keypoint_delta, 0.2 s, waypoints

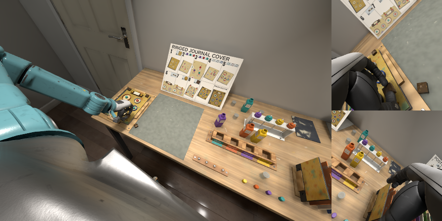R 446 368 40, 0 100 0, 56 0 83, 96, tips 15 -12 123, 21 106 124, 4 106 125. L -204 541 401, 0 100 0, -45 0 -89, 7, tips 19 -30 107, 18 -61 108, 7 -45 63. Base. Head 34 51. Camera 598, 0 78 63, 100 0 0

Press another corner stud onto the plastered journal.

R499501500501500499501499500 L488508499503500504497500491t501483491i504516490m500500500 B500500500
